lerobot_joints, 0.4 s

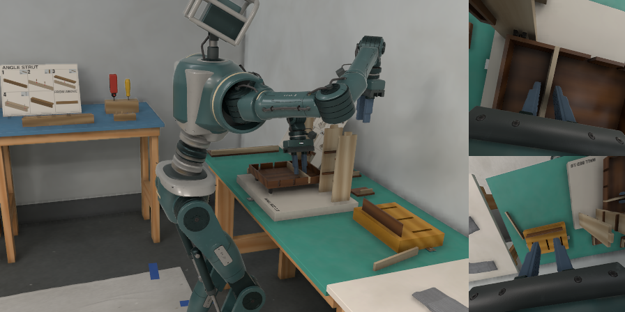R joints 113 66 -85 105 -73 112 -136, 400 -329 389, 0 0 -100, 1 100 0, 24. L joints 78 31 -102 105 -99 57 -17, 403 27 87, -1 -33 -94, -100 2 0, 24. Torso joints 408. Base. Camera -489 -1543 744, 35 88 -32, 93 -35 3
{"right_j1.pos": 112.5, "right_j2.pos": 65.8, "right_j3.pos": -85.1, "right_j4.pos": 104.9, "right_j5.pos": -73.5, "right_j6.pos": 111.8, "right_j7.pos": -136.5, "right_grip.pos": 22, "left_j1.pos": 78.4, "left_j2.pos": 31.3, "left_j3.pos": -102.1, "left_j4.pos": 105.0, "left_j5.pos": -98.7, "left_j6.pos": 56.7, "left_j7.pos": -16.6, "left_grip.pos": 22, "t1.pos": 408.0, "forward.pos": 0.0, "left.pos": 0.0, "turn_left.pos": 0.0}

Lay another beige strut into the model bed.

{"right_j1.pos": 112.6, "right_j2.pos": 65.7, "right_j3.pos": -85.1, "right_j4.pos": 104.9, "right_j5.pos": -73.5, "right_j6.pos": 111.8, "right_j7.pos": -136.5, "right_grip.pos": 22, "left_j1.pos": 85.9, "left_j2.pos": 36.1, "left_j3.pos": -100.6, "left_j4.pos": 115.1, "left_j5.pos": -97.8, "left_j6.pos": 62.1, "left_j7.pos": -1.9, "left_grip.pos": 22, "t1.pos": 407.6, "forward.pos": 0.1, "left.pos": 0.0, "turn_left.pos": 0.0}
